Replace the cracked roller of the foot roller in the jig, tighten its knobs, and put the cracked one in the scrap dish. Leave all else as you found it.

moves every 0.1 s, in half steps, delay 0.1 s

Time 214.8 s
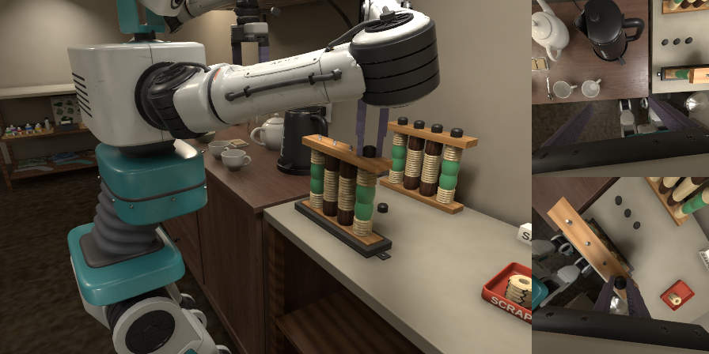C521 R555554421500600500591500459026e538503349 L490531513500600500556500417128e425480548

R500500500500616500500e499492501
R500500500500616500500
R500502500500616500500
R500502500500616500500e497492500
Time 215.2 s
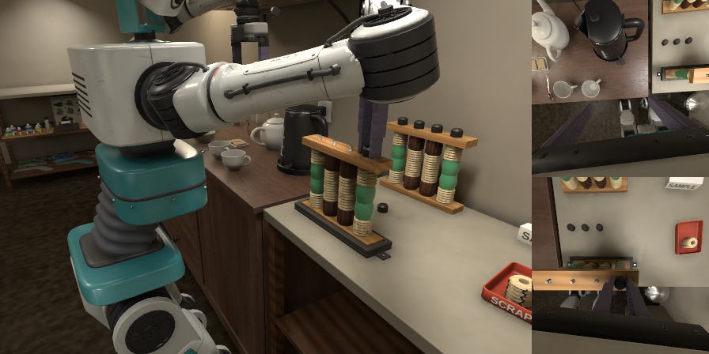C521 R555554421500600500526500403026e538502349 L490531513500600500556500417128e425480548

R500502500500616500500
R500502500500616500500
R500502500500616500500e499492501
R500502500500616500500
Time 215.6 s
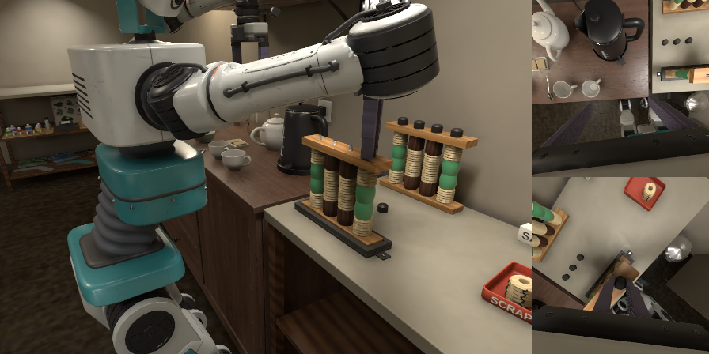C521 R555554421500600500442500419026e537501349 L490531513500600500556500417128e425480548

R500502500500616500500
R500502500500606500511e497492500
R500502500500566500500
R500500500500524500500
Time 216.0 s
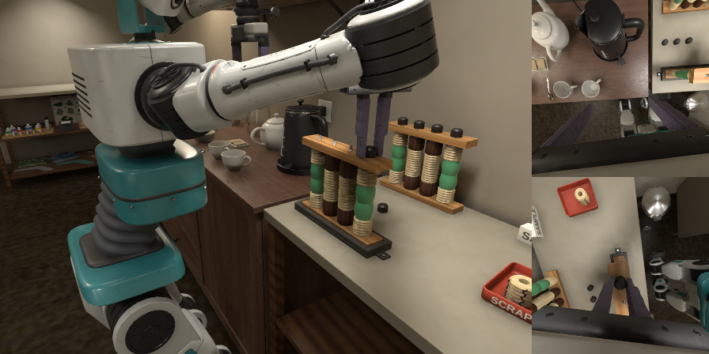C521 R555554421500600500401500485026e537499349 L490531513500600500556500417128e425480548

hold
R500500500500490500500
R500500500500450500500
R500500500500408500500
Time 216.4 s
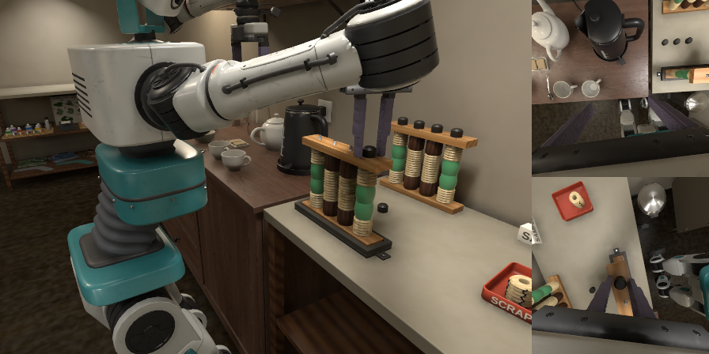C521 R555554421500600500402500482037e537499349 L490531513500600500556500417128e425480548

R500500500500388500500e501504499
R500500500500384500500
R500500500500384500500
R500500500500384500500
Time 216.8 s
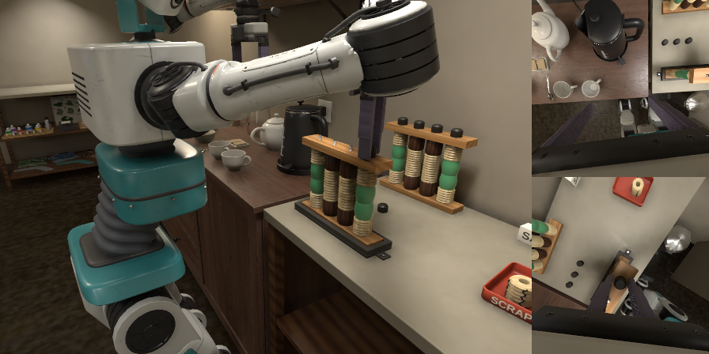C521 R555554421500600500448500415037e537500349 L490531513500600500556500417128e425479548

R500500500500384500500e500502500
R500500500500384500500
R500500500500386500500
R500500500500386500500
